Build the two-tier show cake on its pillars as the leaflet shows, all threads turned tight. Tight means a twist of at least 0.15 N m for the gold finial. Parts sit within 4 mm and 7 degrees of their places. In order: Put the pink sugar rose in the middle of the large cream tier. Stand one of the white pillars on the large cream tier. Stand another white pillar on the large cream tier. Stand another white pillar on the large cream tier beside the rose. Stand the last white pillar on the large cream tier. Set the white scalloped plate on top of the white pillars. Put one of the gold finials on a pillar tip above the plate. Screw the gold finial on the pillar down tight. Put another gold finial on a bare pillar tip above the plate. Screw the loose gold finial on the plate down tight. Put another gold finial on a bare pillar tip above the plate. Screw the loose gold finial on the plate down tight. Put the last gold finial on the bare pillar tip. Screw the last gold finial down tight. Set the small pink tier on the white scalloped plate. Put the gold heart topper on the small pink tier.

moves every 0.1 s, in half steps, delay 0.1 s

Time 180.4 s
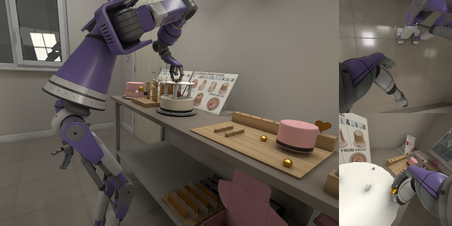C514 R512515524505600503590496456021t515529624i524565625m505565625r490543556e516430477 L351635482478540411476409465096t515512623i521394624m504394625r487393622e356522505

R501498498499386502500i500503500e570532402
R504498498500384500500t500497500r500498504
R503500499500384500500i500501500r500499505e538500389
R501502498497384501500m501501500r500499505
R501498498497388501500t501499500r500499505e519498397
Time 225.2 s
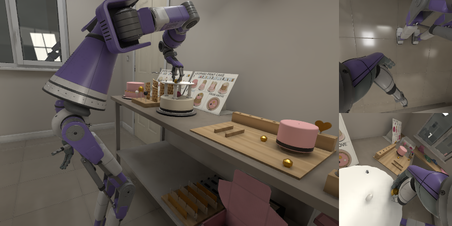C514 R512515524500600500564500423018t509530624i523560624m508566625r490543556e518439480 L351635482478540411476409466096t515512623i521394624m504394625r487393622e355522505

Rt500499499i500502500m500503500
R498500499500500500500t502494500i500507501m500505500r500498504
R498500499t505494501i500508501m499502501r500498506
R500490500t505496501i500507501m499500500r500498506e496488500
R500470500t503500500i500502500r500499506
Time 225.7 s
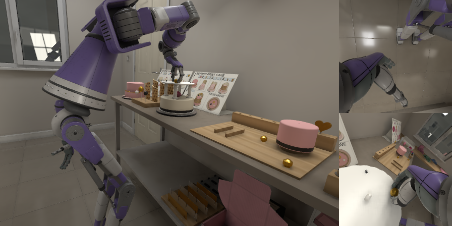C514 R512515524500600500564500423030t511524624i524567625m508571625r490541560e518439480 L351635482478540411476409465096t515512623i521394624m504394625r487393622e355522505

R500458500500484500500t501501500m499499500r500500504
R500460500500460500500t501501500i500499500
R502462497500442500500
R507464493500434500500
R524472477500438500500e522466438
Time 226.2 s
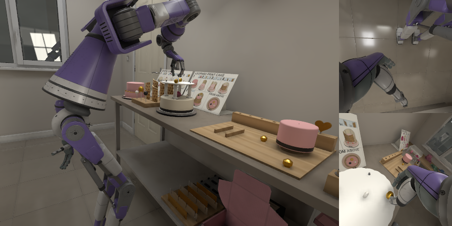C514 R512505523500600500585500447030t515524624i524569625m506570625r490540566e519429473 L351635482478540411476409465096t515512623i521394624m504394625r487393622e356522505

R550480449497446501500e535470409
R574488423497458501500e548484381
R590494405497468501500e550498359
R597498397497474501500e537508353
R598500399496476500500
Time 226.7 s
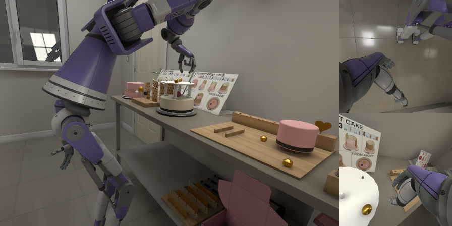C514 R527501508500600499599500484030t515524624i524569625m506569625r490540566e528425449 L351635482478540411476409465096t515512623i521394624m504394625r487393622e356522505

R600498400496476500500e519544340
R602502396496476500500e506562342
R600502395496476500500e491572348
R598500396496476500500e476572365
R596500390496476500500e463578374
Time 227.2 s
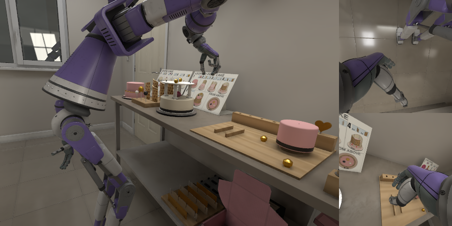C514 R556501478500600495600500509030t515524624i524569625m506569625r490540566e530441400 L351635482478540411476409465096t515512623i521394624m504394625r487393622e356522505

R591502387497476498500e452570388
R591500384497474498500
R589500386495474497500
R591500387495474497500
R592500393497474498500
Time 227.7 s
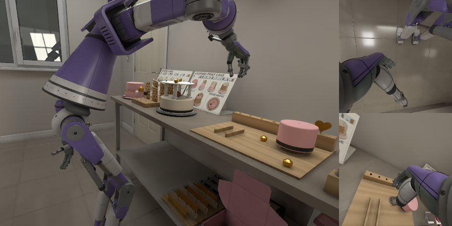C514 R578501451502600492596500529030t515524624i524569625m506569625r490540566e520454380 L351635482478540411476409465096t515512623i521394624m504394625r487393622e356522505

R589512398497476498500
R580530409497478498500
R561556432497482498500
R537576459497490498500
R519590481
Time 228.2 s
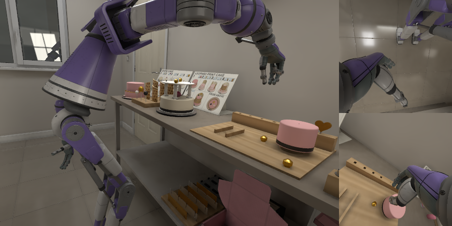C514 R600507426505599490588500548030t515524624i524569625m506569625r490540566e516459376 L351635482478540411476409465096t515512623i521394624m504394625r487393622e356522505

R507596493499498497500
R501598498
R499600502
R499600502500500500500
R499596502
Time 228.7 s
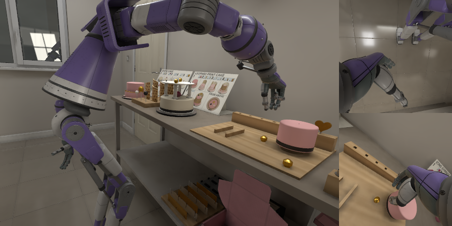C514 R602533424506599489587500550030t515524624i524569625m506569625r490540566e518462378 L351635482478540411476409465096t515512623i521394624m504394625r487393622e356522505

R500584500
R500566500
R500542500
R500518500
hold
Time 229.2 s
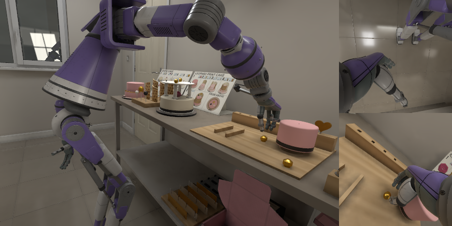C514 R602553424506599490587500550030t515524624i524569625m506569625r490540566e523466385 L351635482478540411476409465096t515512623i521394624m504394625r487393622e356522505

hold
R498512499
R498526499
R499534497
R498532499
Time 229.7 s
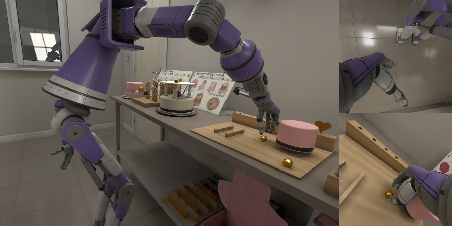C514 R602556424506599490587500550030t515524624i524569625m506569625r490540566e524467386 L351635482478540411476409465096t515512623i521394624m504394625r487393622e356522505

R498526499
R500518500
R500510500
hold
hold
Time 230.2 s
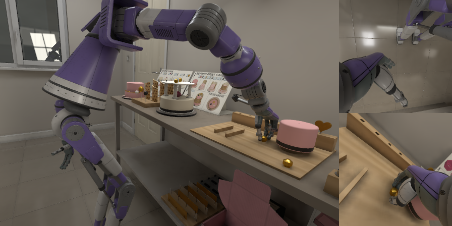C514 R602562423506599490587500550030t515524624i524569625m506569625r490540566e526469388 L351635482478540411476409465096t515512623i521394624m504394625r487393622e356522505

R500500500t500502500i500498500m500497500
Rt500504500i500496500m500495500
Ri500496500m500495500
Rt500503500i500496500m500495500
Rt500503500i500496500m500497500
Rt500503500m500499500
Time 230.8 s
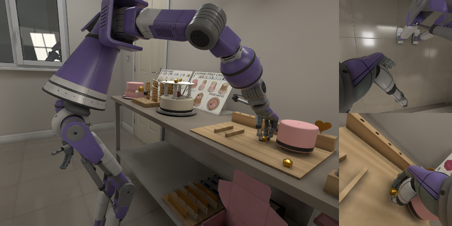C514 R602562423506599490587500550021t515528624i524564625m506564626r490540566e526469388 L351635482478540411476409465096t515512623i521394624m504394625r487393622e356522505

Rt501514496i499494498m500493497r500500499
Rt503528489i498487495m499486493r500500497
R500498500t504535484i497483493m499482491
R500478500t503531486i498485494m499484492r500500497
R500452500t503530487i497484494m500483492r500500497
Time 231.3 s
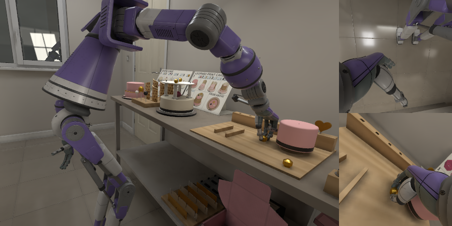C514 R602562423506599489587500550016t516532623i524563625m506562625r490540563e525469387 L351635482478540411476409465096t515512623i521394624m504394625r487393622e356522505

R500416500t503528488m500484493
R500388500t502526490i498486495m500485494r500500497
R502368501t501523492i499488496m499488495
R499358502t500519493i499490497m499489496r500501497
R494356506499496502500t500516495i498492498m499491497
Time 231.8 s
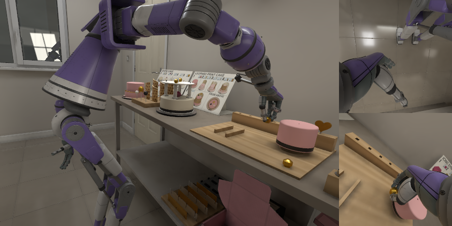C514 R602538423507599490587499550016t516531624i524562625m507562625r490541559e519464379 L351635482478540411476409465096t515512623i521394624m504394625r487393622e356522505

R488360516499490502500t500513496i498493498m499492497r500501498
R466378543501476503500t499512497r500501499
R442406570502460501500i499493498r500501499
R423446591502446501500t500514496r500501499
R412476603501438503500t500516495i499493498
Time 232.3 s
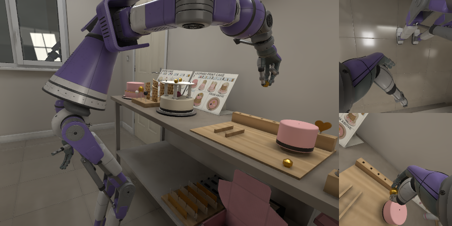C514 R593503434509599491574499567017t515530624i524562625m506562625r490542556e514460374 L351635482478540411476409465096t515512623i521394624m504394625r487393622e356522505

R405494611501434503500t500515495
R407502612502434504500e522490518
R406504614502434504500e530484528
R407502612502434504500t500516495m500491496e537480539
R403502614500432504500i499492497e543480552
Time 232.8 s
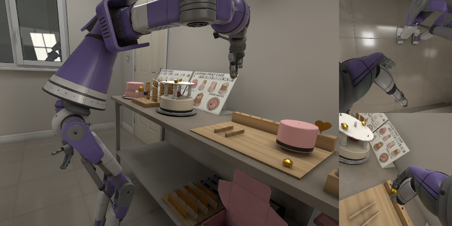C514 R571502460511599497530500596017t515530624i524562625m506562625r490543556e518458378 L351635482478540411476409465096t515512623i521394624m504394625r487393622e356522505

R407500612501434503500t500517494e547480564
R408502610501436503500e548480574
R404502612500434504500t501518494i498492498e550480590
R405502611500434504500t501519494m500490496e550486606
R408502610501434503500e543490616
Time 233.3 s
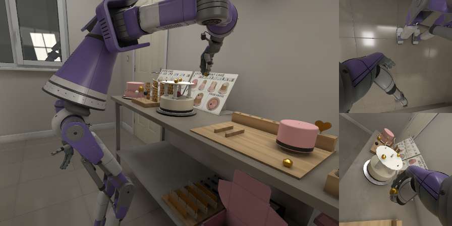C514 R543502493508600502463501593016t515531624i524562625m506562625r490543556e533452402 L351635482478540411476409465096t515512623i521394624m504394625r487393622e355522505

R408502610501436503500i498491497e536494628
R408498610501436503500e525496638
R409502608499436502500t500517495i499492497m500491496e513504647
R409498608499436502500e497506653
R408500610499436502500e479512663
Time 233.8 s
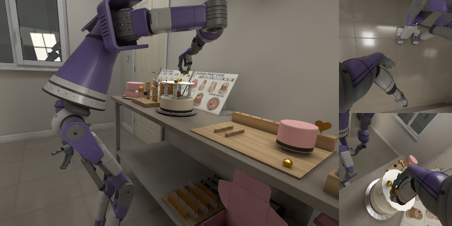C514 R519502522504600505417501555017t515530624i524562625m506562625r490543556e538452441 L351635482478540411476409465096t515512623i521394624m504394625r487393622e355522505

R408502607499436502500e460514663
R417510597500444500500e447516650
R433520578500454500500e442518620
R459530547500472500500
R484534518500490500500
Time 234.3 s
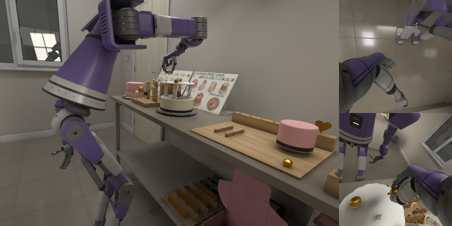C514 R499504546500600504401500510017t515530624i524562625m506562625r490543556e528455472 L351635482478540411476409465096t515512623i521394624m504394625r487393622e356522505

R499524502
R502510501503500499500
hold
R500500500
hold
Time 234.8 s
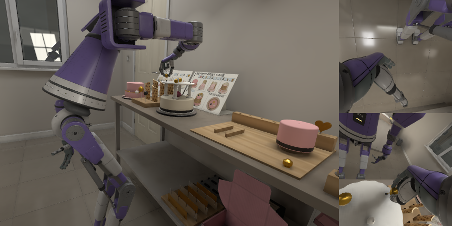C514 R497509548500600505400500505017t515530624i524562625m506562625r490543556e526458476 L351635482478540411476409465096t515512623i521394624m504394625r487393622e356522505

R501500498
R500506496494500499500
R503514492489500498500
R503518492491500499500
R501518494493500500500
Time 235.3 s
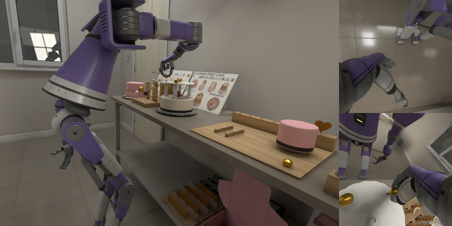C514 R497511547501600501400501506017t515530624i524562625m506562625r490543556e525459477 L351635482478540411476409465096t515512623i521394624m504394625r487393622e356522505

R499518497
R500516500
R500512500
Rt501520493i498492498
Rt501521493m500491497
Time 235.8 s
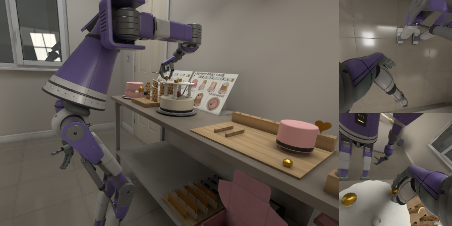C514 R497513546501600499400501505016t515530624i524561625m506561624r490543556e525460477 L350635482478540411476409465096t515512623i521394624m504394625r487393622e356522505

Rt501522492i498491497
R499508502
R499500502t501521493m500490496
R501492503
R500488507
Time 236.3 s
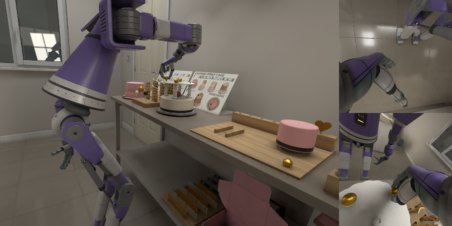C514 R497513546501600498400501505016t515530624i523562625m506562625r490543556e525460477 L351635482478540411476409465096t515512623i521394624m504394625r487393622e356522505

R501488510t501519493i499491497
R500494507
Rt501518494i499492497m499491496
Ri498492498
hold
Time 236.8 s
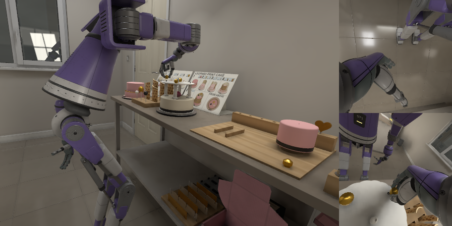C514 R497511548501600498400501505016t515530624i524562625m506562625r490543556e524460479 L351635482478540411476409465096t515512623i521394624m504394625r487393622e356522505

R498500499501500498500t501520493i498491497m500490496
R499504494506500499500e509492485
R499508490510500499500t501518494
R499510490
R500512496504500500500
